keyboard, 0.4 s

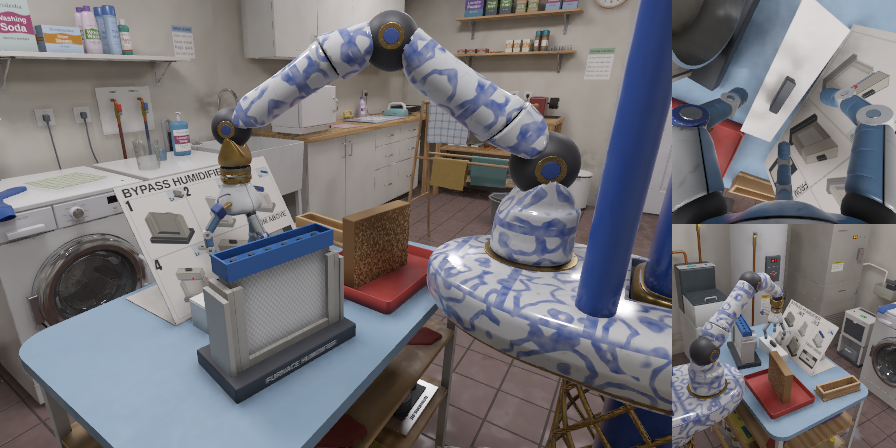R -196 342 785, 0 100 -1, -77 0 64, 90, tips 0 -53 147, 46 27 146, -46 26 146. Base. Camera 1294, 0 34 94, 100 1 0

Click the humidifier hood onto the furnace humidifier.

> a1 f22 w1 q1 x22 thumb 0 12 1 index -10 -6 0 middle 11 -6 0
